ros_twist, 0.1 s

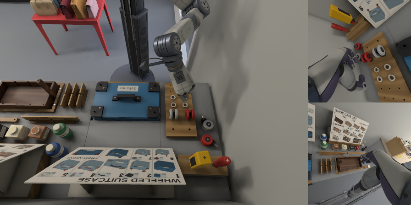R 446 68 466, 0 0 -100, 100 0 0, 96, tips 15 -12 123, 21 106 124, 4 106 125, -13 107 122, -28 104 102. L 257 629 164, -39 7 -92, -54 -83 16, 24, tips 16 -20 107, 16 -73 108, 6 -44 75, -10 -41 66, -21 -39 59. Base. Camera 618 762 723, -38 -30 -87, -63 78 1

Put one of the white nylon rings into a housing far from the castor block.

right_twist: {linear: {x: 0.000, y: 0.000, z: 0.000}, angular: {x: 0.00, y: 0.00, z: 0.00}}
right_gripper: {position: 0.096}
right_thumb: {thumb_x: 0.000, thumb_y: 0.000, thumb_z: 0.000}
right_index: {index_x: 0.000, index_y: 0.000, index_z: 0.000}
right_middle: {middle_x: 0.000, middle_y: 0.000, middle_z: 0.000}
right_ring: {ring_x: 0.000, ring_y: 0.000, ring_z: 0.000}
right_little: {little_x: 0.000, little_y: 0.000, little_z: 0.000}
left_twist: {linear: {x: -0.075, y: -0.098, z: -0.220}, angular: {x: 0.00, y: -0.77, z: 0.73}}
left_gripper: {position: 0.024}
left_thumb: {thumb_x: 0.000, thumb_y: 0.000, thumb_z: 0.000}
left_index: {index_x: 0.000, index_y: 0.000, index_z: 0.000}
left_middle: {middle_x: 0.000, middle_y: 0.000, middle_z: -0.013}
left_ring: {ring_x: 0.000, ring_y: 0.000, ring_z: 0.000}
left_little: {little_x: 0.000, little_y: 0.000, little_z: 0.000}
cmd_vel: {linear: {x: 0.000, y: 0.000}, angular: {z: 0.00}}
